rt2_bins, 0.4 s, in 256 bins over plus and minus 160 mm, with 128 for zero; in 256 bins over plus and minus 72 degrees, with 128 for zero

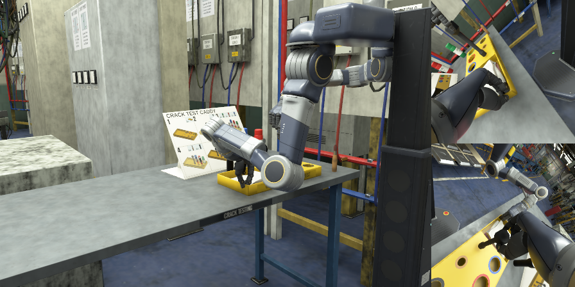R 368 10 186, 1 7 -100, -35 93 6, 16, tips 14 29 123, 15 74 125, 6 45 63, -11 43 56, -22 42 51. L 341 227 38, 0 0 -100, 0 100 0, 0, tips 15 -40 123, 24 -53 126, 7 -53 125, -10 -43 56, -22 -42 51. Base. Camera -555 981 420, 80 -57 -20, -58 -81 -2

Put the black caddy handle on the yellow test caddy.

0 127 128 128 128 128 79 253 128 127 129 128 128 128 128 128 128 128 128 128 128 128 128 128 128 128 128 128 128 255 128 128 128 128 128 128 128 128 128 128 128 128 128 128 128 128 128 128
